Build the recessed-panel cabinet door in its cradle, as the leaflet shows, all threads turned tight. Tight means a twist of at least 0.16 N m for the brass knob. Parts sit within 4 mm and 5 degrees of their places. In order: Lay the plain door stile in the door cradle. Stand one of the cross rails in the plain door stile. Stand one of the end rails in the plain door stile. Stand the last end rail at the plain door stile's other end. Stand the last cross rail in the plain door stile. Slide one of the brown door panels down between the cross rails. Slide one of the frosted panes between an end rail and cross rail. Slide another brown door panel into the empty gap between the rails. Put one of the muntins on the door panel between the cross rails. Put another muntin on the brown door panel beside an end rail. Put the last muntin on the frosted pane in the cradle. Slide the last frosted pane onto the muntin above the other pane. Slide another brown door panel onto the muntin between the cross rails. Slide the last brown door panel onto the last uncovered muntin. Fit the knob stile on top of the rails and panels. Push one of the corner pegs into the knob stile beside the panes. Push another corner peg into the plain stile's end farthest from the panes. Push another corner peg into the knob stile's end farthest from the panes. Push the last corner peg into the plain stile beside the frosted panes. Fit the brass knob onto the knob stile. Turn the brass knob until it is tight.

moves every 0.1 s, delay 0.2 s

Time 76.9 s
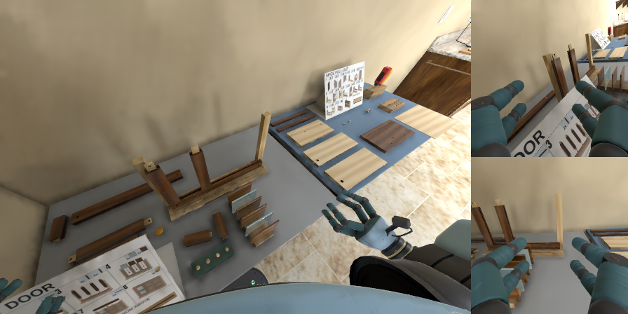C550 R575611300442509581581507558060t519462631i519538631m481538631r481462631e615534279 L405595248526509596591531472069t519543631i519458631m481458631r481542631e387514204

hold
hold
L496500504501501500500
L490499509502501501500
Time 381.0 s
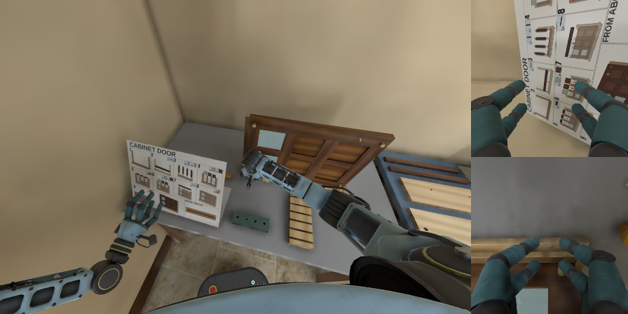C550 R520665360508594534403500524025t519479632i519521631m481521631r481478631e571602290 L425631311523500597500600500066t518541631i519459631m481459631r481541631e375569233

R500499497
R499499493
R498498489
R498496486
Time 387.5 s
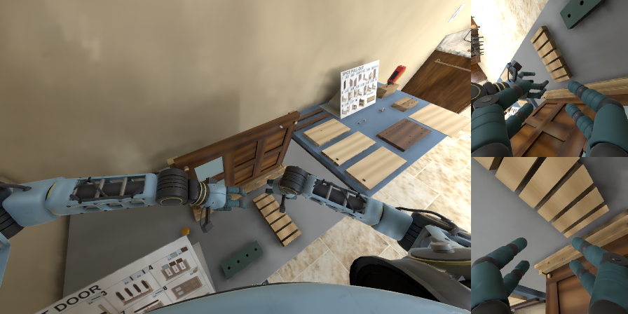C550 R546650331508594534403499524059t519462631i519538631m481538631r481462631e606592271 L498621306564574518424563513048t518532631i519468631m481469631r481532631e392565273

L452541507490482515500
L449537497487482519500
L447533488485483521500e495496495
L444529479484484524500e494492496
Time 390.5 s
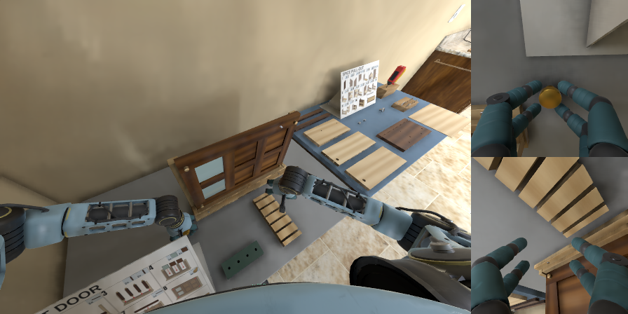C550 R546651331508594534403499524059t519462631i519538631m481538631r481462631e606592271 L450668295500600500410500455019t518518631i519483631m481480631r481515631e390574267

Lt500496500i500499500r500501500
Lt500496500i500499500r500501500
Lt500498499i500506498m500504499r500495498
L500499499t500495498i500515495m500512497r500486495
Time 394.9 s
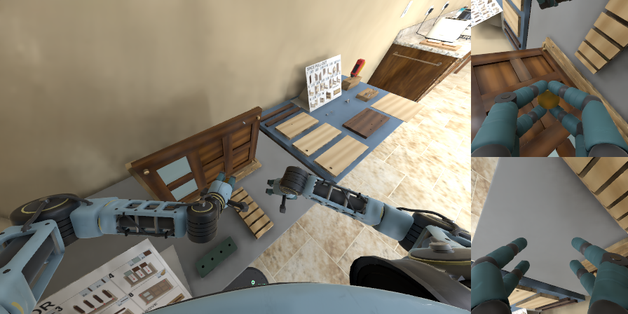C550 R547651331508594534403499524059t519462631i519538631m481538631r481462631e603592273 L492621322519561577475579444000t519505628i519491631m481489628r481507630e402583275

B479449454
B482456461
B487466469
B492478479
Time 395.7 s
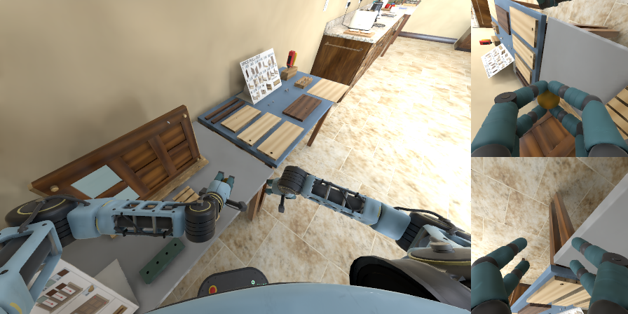C550 R545651331507594534403499524059t519462631i519538631m481538631r481462631e604593271 L490621322519561577475579444000t519505628i519491631m481489628r481507630e403582276

hold
hold
L501499498
hold
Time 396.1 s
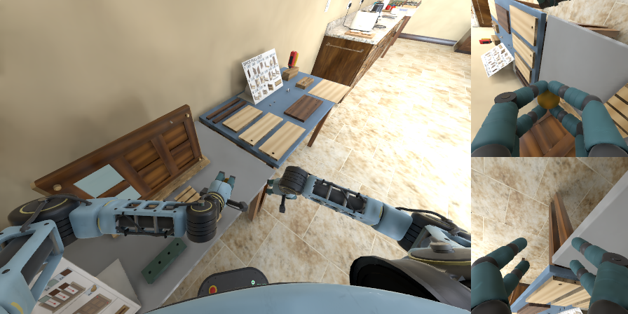C550 R546651331508594534403499524059t519462631i519538631m481538631r481462631e606592271 L492621322519561577475579444000t519505628i519491631m481489628r481507630e405583277

hold
L499498503502498498500
L500496507505495496500
L500493515508490492500
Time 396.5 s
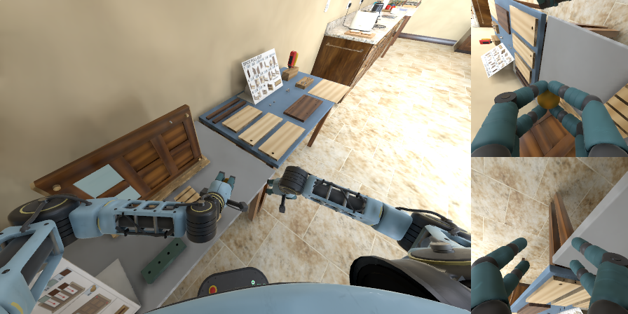C550 R546651331508594534403499524059t519462631i519538631m481538631r481462631e606592271 L492620322519561577475579444000t519505628i519491631m481489628r481507630e405583277

L498490521512485489500
L494487527516480485500
L489485530519476482500e515516498
L485483531521474480500e516515498
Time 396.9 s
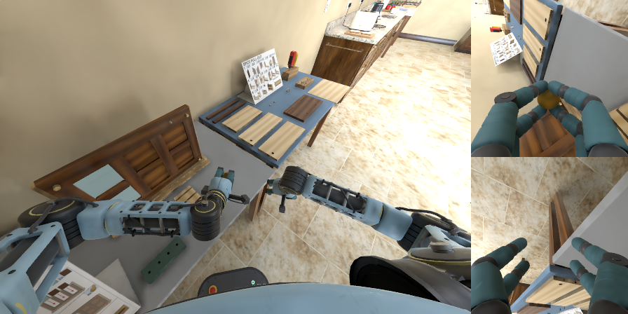C550 R546651331508594534403499524059t519462631i519538631m481538631r481462631e606592271 L491618328514552585489586450000t519505628i519491631m481489628r481507630e407585276

L482483530521474480500e517514499
L478482528522474479500e516514498
L475482526522474479500e516513498
L472482523522475479500e516511498
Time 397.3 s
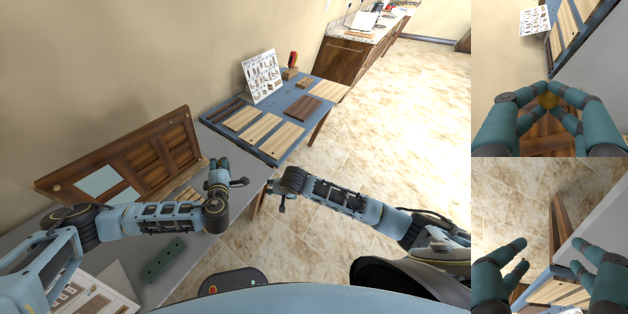C550 R546651331508594534403499524059t519462631i519538631m481538631r481462631e606592271 L486612339496529596521594472000t519505628i519491631m481489628r481507630e412590276

L470481522521475479500e517509500
L468480521521474478500e518508501
L466479520521474478500e519506503
L465478519520474478500e520504505
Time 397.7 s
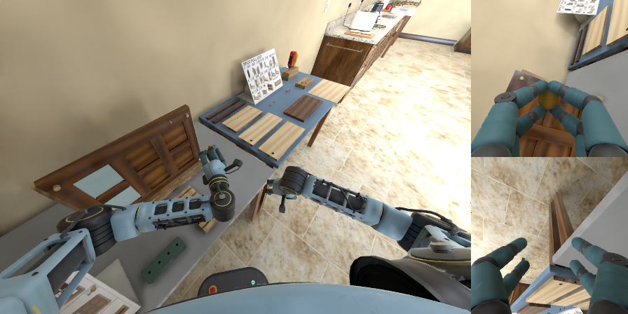C550 R546651331508594534403499524059t519462631i519538631m481538631r481462631e606592271 L476606348472509595548588505000t519505628i519491631m481489628r481507630e418594275

L465477517519474478500e523506503
L465477514517474480500e526509499
L466479512515475482500e528511496
L467484511512479486500e524510496
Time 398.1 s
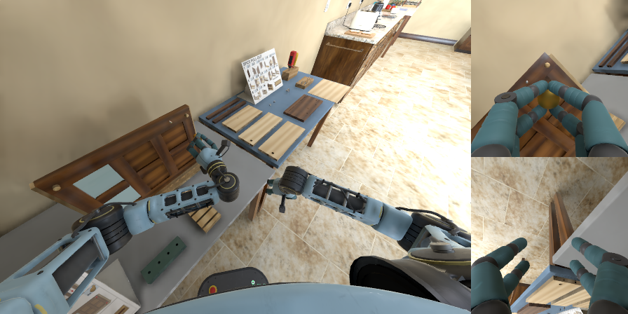C550 R546651331508594534403499524059t519462631i519538631m481538631r481462631e606592271 L464598355445499584561568540000t519505628i519491631m481489628r481507630e424596276

L469488511508483489500e519507497
L472493513505490493500e512506497
L476496513e507505496
L482498511501498499500e503503497
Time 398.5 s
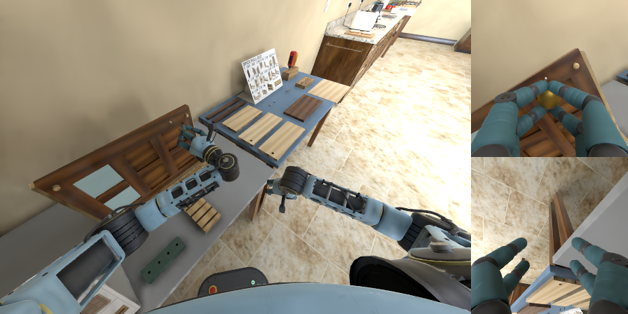C550 R546651331508594534403499524059t519462631i519538631m481538631r481462631e606592271 L453593359427500568558552563000t519505628i519491631m481489628r481507630e432599275

L488499507
L493499504
hold
hold
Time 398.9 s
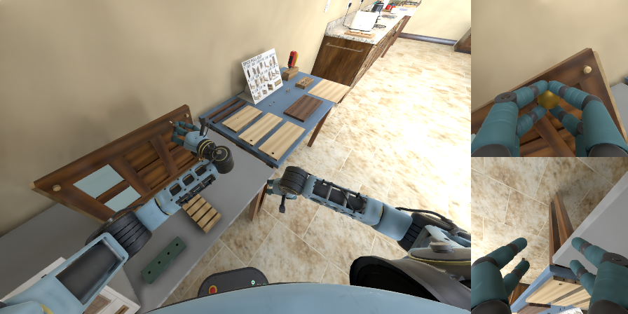C550 R546651331508594534403499524059t519462631i519538631m481538631r481462631e606592271 L448593362425500566557550565000t519505628i519491631m481489628r481507630e434601274

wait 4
L497499500
L496499502
L494499503
L494499504
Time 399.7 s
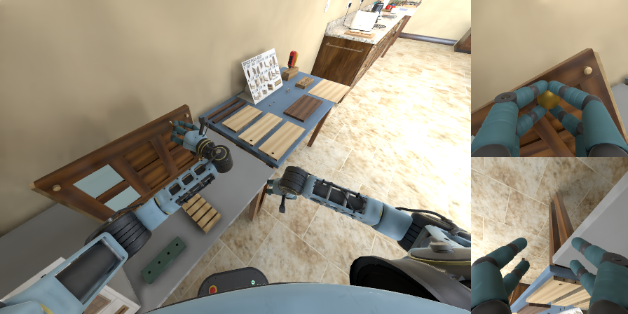C550 R546651331508594534403499524059t519462631i519538631m481538631r481462631e606592271 L447592363425500566557550565000t519505628i519491631m481489628r481507630e433600274

L494499504
L494499504
L494500504
L494500503
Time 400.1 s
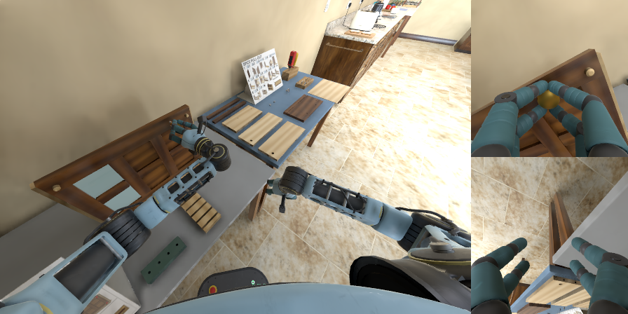C550 R546651331508594534403499524059t519462631i519538631m481538631r481462631e606592271 L445592365425500566557550565000t519505628i519491631m481489628r481507630e433600274

L494500503
L494499503
L494499503
hold
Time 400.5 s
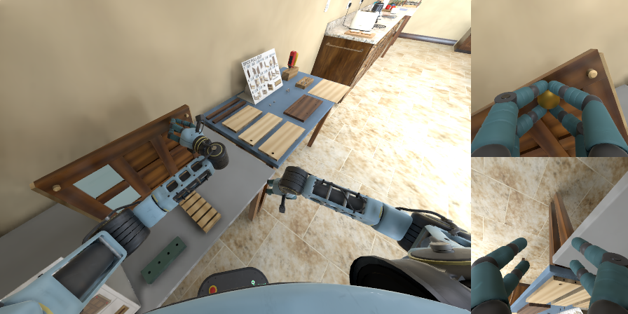C550 R546651331508594534403499524059t519462631i519538631m481538631r481462631e606592271 L444592366425500566557550565000t519505628i519491631m481489628r481507630e433600275

hold
hold
L497499500496500504500
L497499500491500508500t499495498i500517491m500509496r500483491
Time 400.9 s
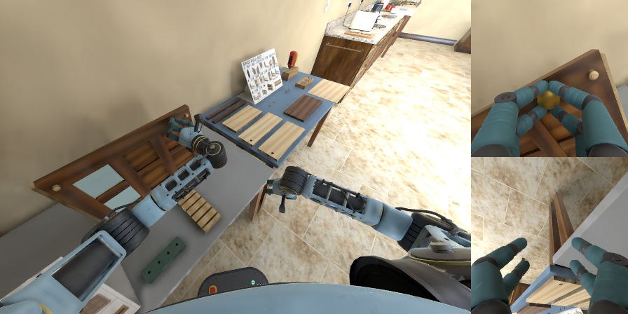C550 R546651331507594534403499524059t519462631i519538631m481538631r481462631e606592271 L443592367425500566557550565000t519505628i519491631m481489628r481507630e432599275

L497499500485500514500t499496498i500516492m500508497r500484492
L497499500478500519500t499496499i500515493m500507497r500485493
L497499500469500528500t499497499
L497499500460500536500i500514494m500506498r500486494e491488509
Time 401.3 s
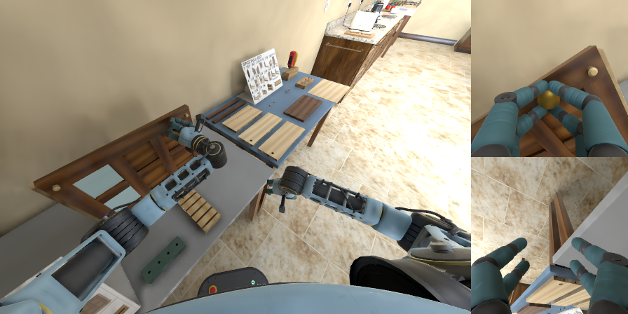C550 R546651331507594534403499524059t519462631i519538631m481538631r481462631e606592271 L443592367425500566553559560000t519505628i519491631m481489628r481507630e431599275

L497499501454500541500
L497499501451500544500
L497499501450500544500i500514494m500506498
L497499501450500544500r500486494e491485511
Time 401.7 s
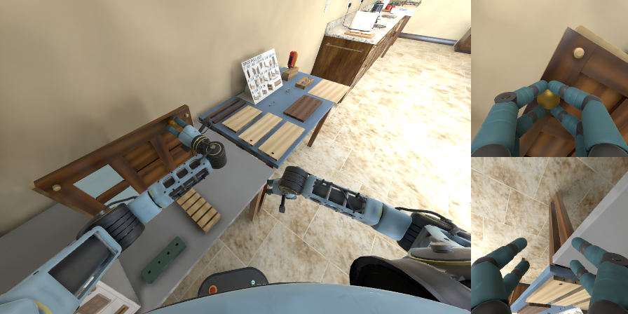C550 R546651331508594534403499524059t519462631i519538631m481538631r481462631e606593271 L443593367425500566524593528000t519506628i519491631m481489628r481507631e429596278

L497499501451499544500
L497499501451500544500t499497499
L497499501450500544500
L497499501450500544500e493481510
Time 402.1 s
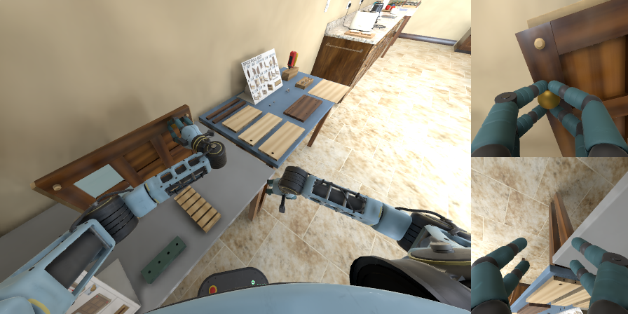C550 R546651331507594534403499524059t519462631i519538631m481538631r481462631e606592271 L443592368425500566475592471000t519506628i519491631m481489629r481508631e426592281

L497499501450499544500
L497499501450499544500
L497499501450499544500
L497499501450500544500
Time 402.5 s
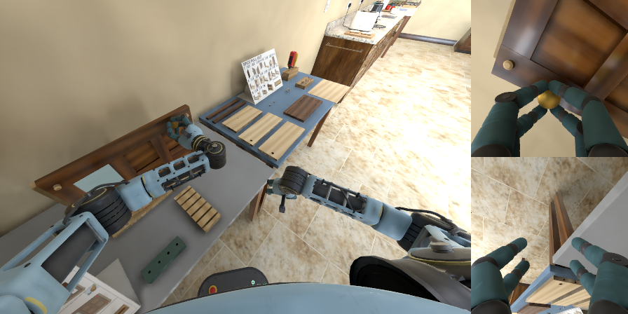C550 R546651331508594534403499524059t519462631i519538631m481538631r481462631e606592271 L443593368425500566439539431000t519506629i519491631m481489629r481508631e424586284

L497499501450500544500
L497500501450500544500e497478510
L497500501450500544500
L497500501450500544500
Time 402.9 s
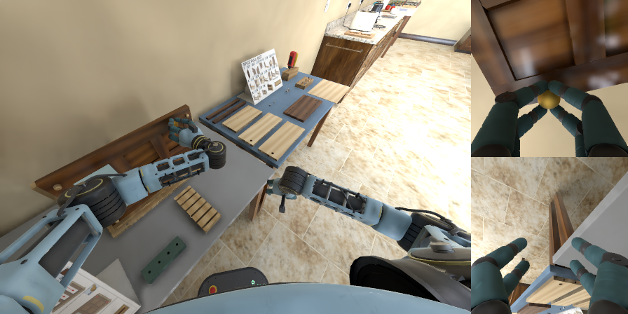C550 R546651331508594534403499524059t519462631i519538631m481538631r481462631e606593271 L443592368425500566438464430000t519506629i519491631m481489629r481508631e423580287

L497500501450500544500
L497500501451500544500
L497500501451500544500
L496500501450500544500
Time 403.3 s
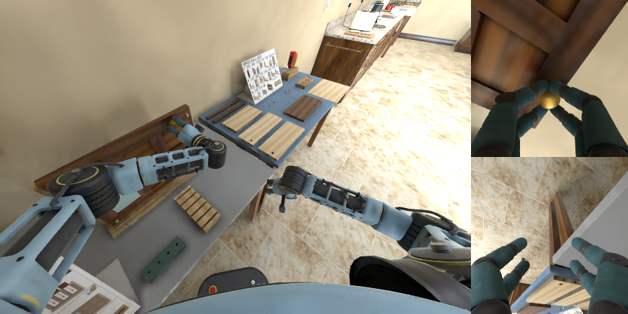C550 R546650331507594534403499524059t519462631i519538631m481538631r481462631e606592271 L443592368425500566473409469000t519506629i519491631m481489629r481508631e422573290

L496500501450499545500
L496500501450499545500e507475507
L496500501450499544500
L496500501450500544500
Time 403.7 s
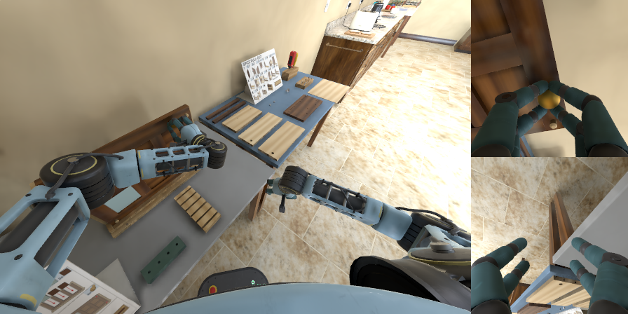C550 R546650331507594534403499524059t519462631i519538631m481538631r481462631e606592271 L442592368425500566523406525000t519506629i519491631m481489629r481508631e423566292

L496500501450500544500
L496500501450500544500
L496500501450499544500
L496500500453499542500
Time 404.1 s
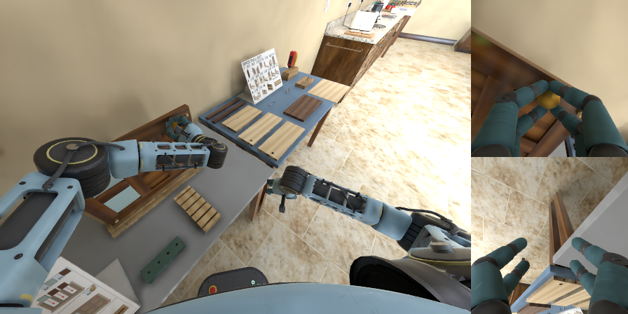C550 R546650331507594534403499524059t519462631i519538631m481538631r481462631e605592271 L442592368425500566560457567000t519506629i519491631m481489629r481508631e426558294

L496500500466499530500
hold
hold
hold
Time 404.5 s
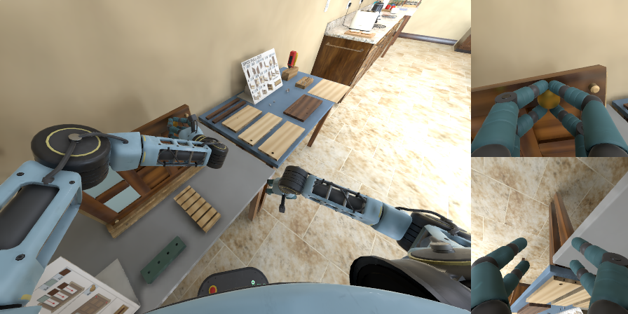C550 R546650331507594534403499524059t519462631i519538631m481538631r481462631e605592271 L442592368425500566564526573000t519506629i519491631m481489629r481508631e429552295

hold
L498500499
hold
hold
hold
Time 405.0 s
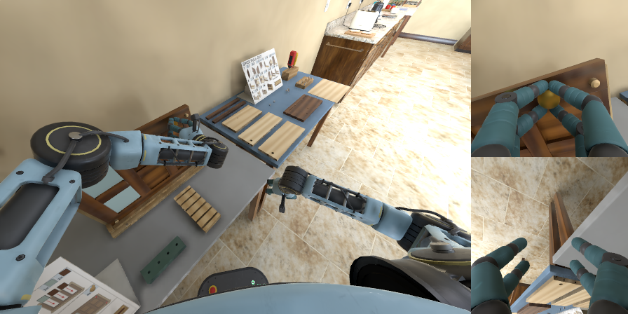C550 R546650331507594534403499524059t519462631i519538631m481538631r481462631e606592271 L442592368425500566562533571000t519506629i519491631m481489629r481508631e429552295

L499499499
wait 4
L497500499t499498500i500511495m500504499r500488495
L496500500499500501500t499504501i500503498m500499500r500497498
L497499500500500500500t499510502i500494500m500495502r500507500
L497499499502500498500t499511502i500492500m500494502r500510500
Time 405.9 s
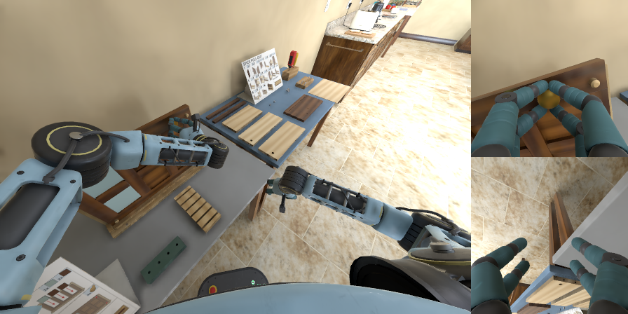C550 R546650331507594534403499524059t519462631i519538631m481538631r481462631e606592271 L443592367425500566562533571000t519506629i519491631m481489629r481508631e430552295

L498499499510500491500t499511502i500492500m500493502r500510500
L498500499519500484500t500506501i500493500m500494502r500509500
L500500498530500474500t500502500i500497500m500498501r500504500
L500500498539500465500t500499500i500499500r500501500
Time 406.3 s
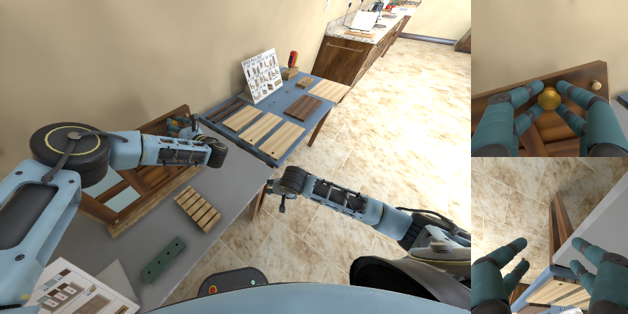C550 R546650331508594534403499524059t519462631i519538631m481538631r481462631e606592271 L442592367425500566564526573018t518518631i519483631m481483631r481517631e430552295

L499499498545500460500i500501500r500498500
L498499499548500458500
L499500499549500458500
L499500499549500457500
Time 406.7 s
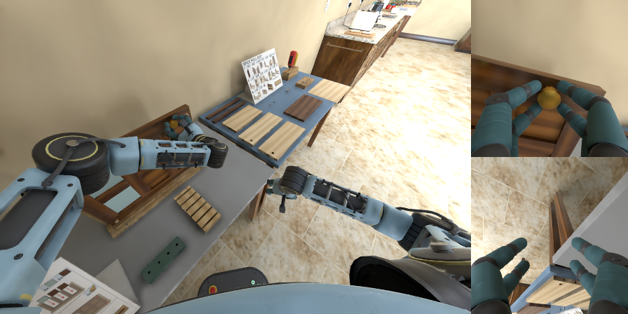C550 R546650331507594534403499524059t519462631i519538631m481538631r481462631e606592271 L443592367425500566562466571020t519518631i519482631m481482632r481519631e427557294

L499500498549500457500
L499499498549500457500
L499499498549500458500
L499499499549500458500
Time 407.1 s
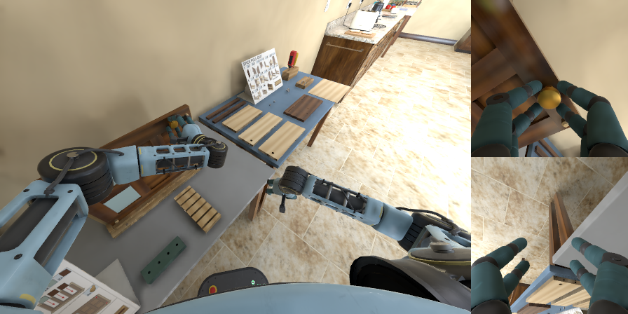C550 R546650331507594534403499524059t519462631i519538631m481538631r481462631e606592271 L443592367425501566529410534019t518518631i519482631m481482632r481518631e424564292

L499500499549500458500e499519494
L499500499549500457500
L499500498549501457500
L499500498549501457500
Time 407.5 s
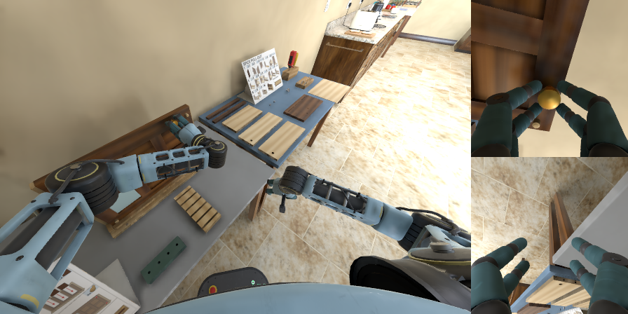C550 R546650331508594534403499524059t519462631i519538631m481538631r481462631e606592271 L443592367424500566481404478019t518518631i519482631m481482632r481518631e423571290

L499499498549500458500
L499499499548500458500
L499500499548500458500e503517492
L499500499549501457500
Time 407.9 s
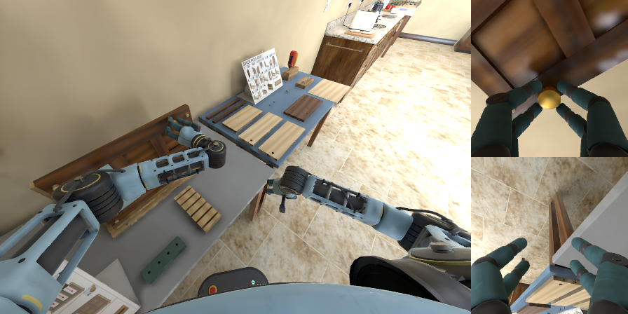C550 R546650331508594534403499524059t519462631i519538631m481538631r481462631e606592271 L443592367425500566442452434019t518518631i519482631m481482632r481518631e423578287

L499500498549500457500
L500499498549500457500
L500499498549500457500
L499500498549500458500e505515491
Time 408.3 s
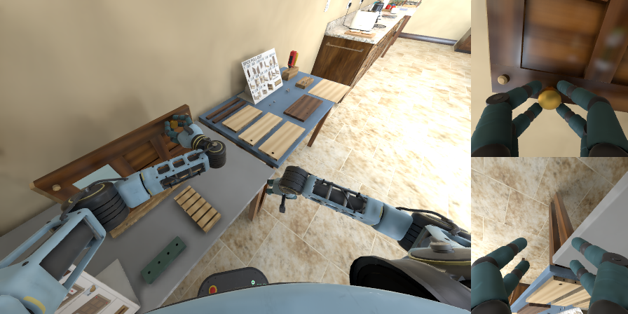C550 R546650331508594534403499524059t519462631i519538631m481538631r481462631e606592271 L443592367425500566437526427019t518518631i519482631m481482632r481518631e424584284

L499500499549501458500
L499500499549501458500
L499499499549500457500
L499499498548500457500
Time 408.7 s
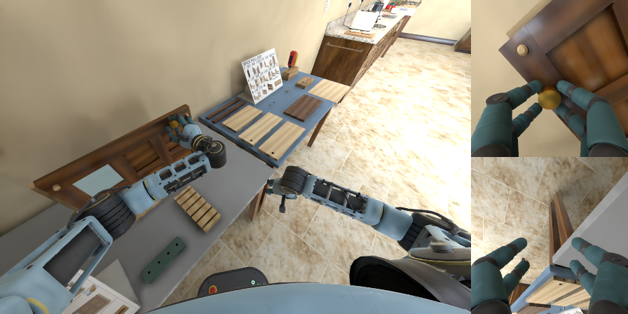C550 R546650331508594534403499524059t519462631i519538631m481538631r481462631e606592271 L443592367425500566466585461019t518518631i519482631m481482632r481518631e426590281

L499500498548500457500e508511492
L499500498546500460500
L499500499533500472500
L499500499518500485500
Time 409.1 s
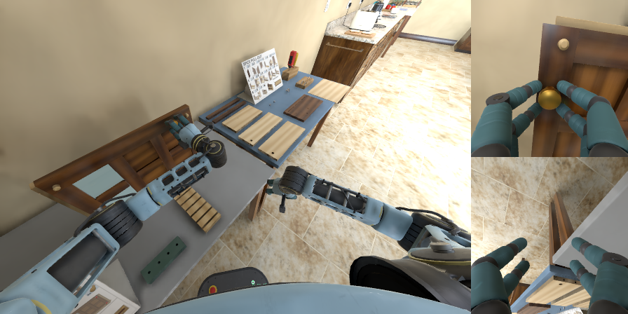C550 R546650331508594534403499524059t519462631i519538631m481538631r481462631e606592271 L443592367425501566514598515019t518518631i519482631m481482632r481518631e429595278

hold
hold
hold
hold
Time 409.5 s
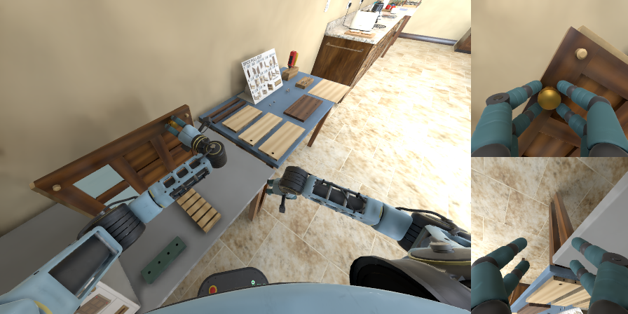C550 R546651331508594534403499524059t519462631i519538631m481538631r481462631e606592271 L442592367425500566532588536019t518518631i519482631m481482632r481518631e430597277

L500499497499500501500t500495500i500505500m500506500r500495500
L501499497498500502500
L501499497497500503500t500495500m500506499
L500499498494500505500t500494500i500505500m500506499r500495500
L500499498488500510500t500499500i500505500m500501500r500495500
L499499498480500517500i500505500r500501500
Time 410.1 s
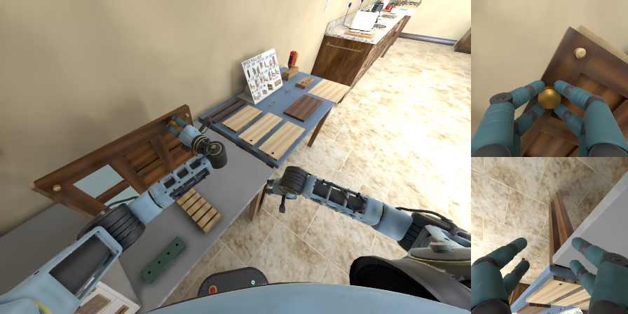C550 R546651331508594534403499524059t519462631i519538631m481538631r481462631e606592271 L443592367425500566530589535011t518513631i519486631m481487632r481514631e430597277

L499499498470500527500t500496498i500504498m500505498r500496498
L499499499460500536500t500492497i500508496m500511496r500491496e492488509
L499499499454500541500t500490496i500512494m500514494r500485494
L499499499452500543500
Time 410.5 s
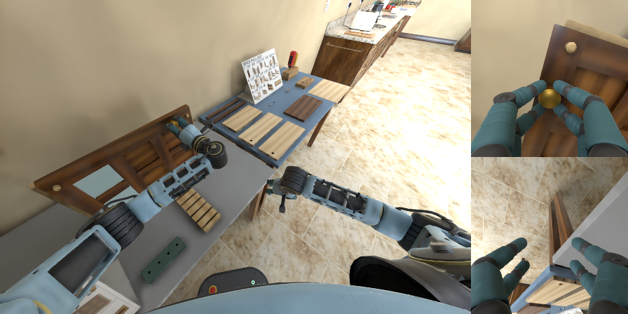C550 R546651331508594534403499524059t519462631i519538631m481538631r481462631e606592271 L443592367425500566513598515007t519512631i519488632m481488631r481513631e429596278

L499499499451500543500t499492497i500511495r500488495
L499499499451500543500e493483510
L499499499451500543500
L499499499451500543500
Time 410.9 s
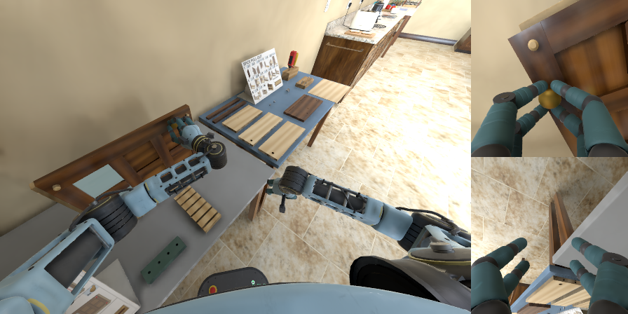C550 R546650331508594534403499524059t519462631i519538631m481538631r481462631e606592271 L443592367425499566466586462002t519509630i519490630m481491630r481510630e426591281

L499499499451499543500
L499499499451499543500
L499499499451499544500e498480511
L499499499451500543500
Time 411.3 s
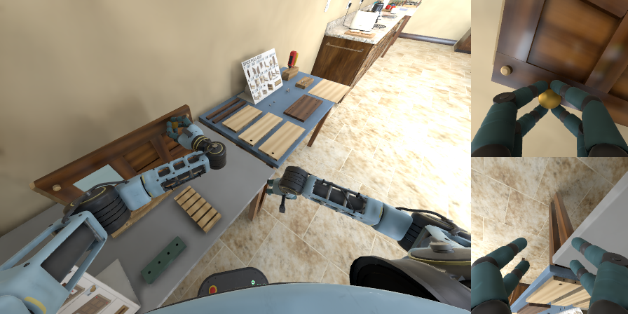C550 R546651331508594534403499524059t519462631i519538631m481538631r481462631e606592271 L443592367425500566436526428002t519509630i519490630m481491630r481510630e424586284

L499499499451500543500
L499499499451500543500
L500499498451500544500
L500499498451500544500
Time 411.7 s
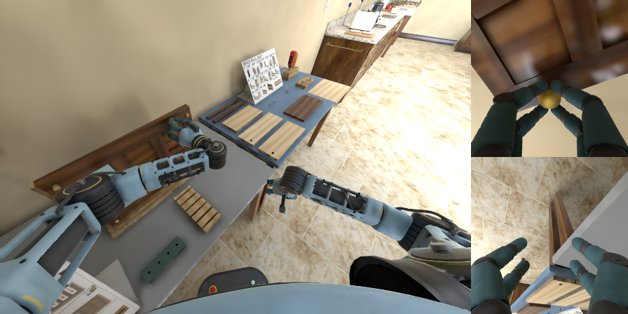C550 R546650331508594534403499524059t519462631i519538631m481538631r481462631e606592271 L443592367425500566442452434002t519508630i519490630m481491630r481510630e423579287

L500499499451500543500e503477509
L499499499451500543500
L499499499452500543500
L499499499452500544500
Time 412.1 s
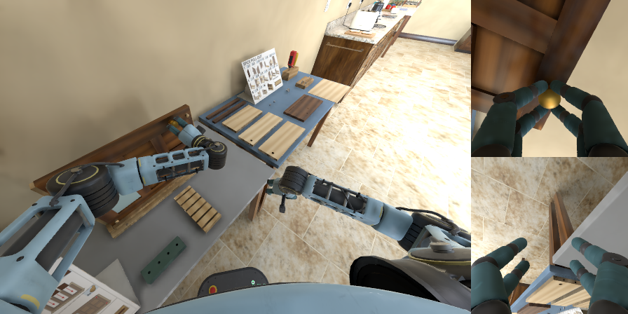C550 R546650331508594534403499524059t519462631i519538631m481538631r481462631e606592271 L443592367425500566481404478002t519508630i519490630m481491630r481510630e423572290

L499499499451499544500
L499499499451499544500
L499499499451499543500
L499499498451500543500
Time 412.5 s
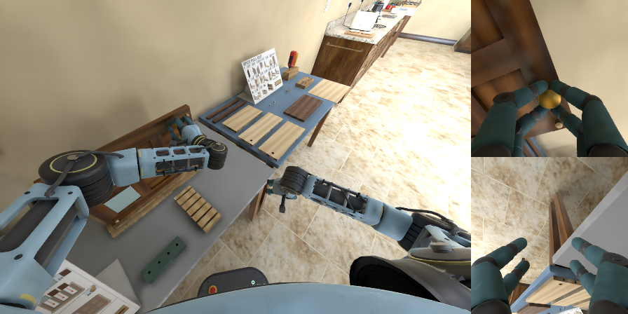C550 R546650331508594534403499524059t519462631i519538631m481538631r481462631e606592271 L443592367425500566531411534002t519508630i519490630m481491630r481510630e424565292

L499499498451500543500
L500499498451500543500
L500499499451500543500
L499499499454500541500
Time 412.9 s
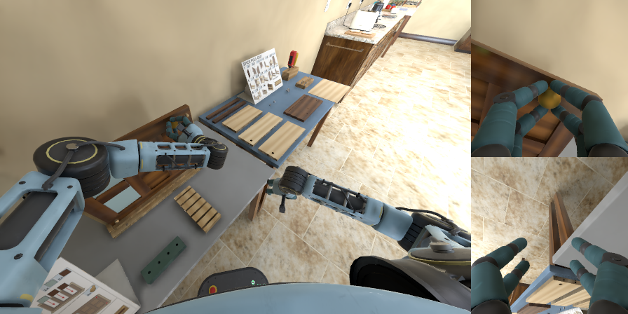C550 R546650331508594534403499524059t519462631i519538631m481538631r481462631e606592271 L443592367425500566563468571002t519508630i519490630m481491630r481510630e426558294

L499499499467500529500
hold
L500499499494500505500
hold
